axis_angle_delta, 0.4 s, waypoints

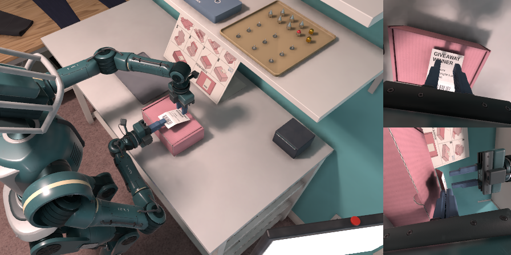R 470 34 912, 99 15 -1, 0 1 100, 0. L 561 45 933, 0 1 -100, 15 -99 -1, 26. Base. Camera 205 -702 1965, 27 51 -81, 88 -47 0

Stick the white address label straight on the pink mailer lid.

right position: 0.0 0.0 -1.2; gripper: 0.0
left position: 0.0 0.0 -4.2; rotation: -0.95 -0.09 -0.30 0.1
base: 0.0 0.0 0.0
